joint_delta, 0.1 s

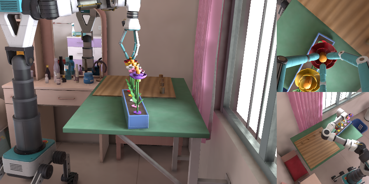R joints 102 40 81 119 81 90 91, 2 -685 1033, 3 4 -100, 33 -94 -3, 20, tips 0 -16 200, 15 8 199, -14 8 199. Torso joints 394. Base. Camera -1352 -1036 1253, 94 21 -28, 23 -97 2

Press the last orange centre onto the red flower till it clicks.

R501504499496500500500499t500500500i500500500m500500500 B500500500
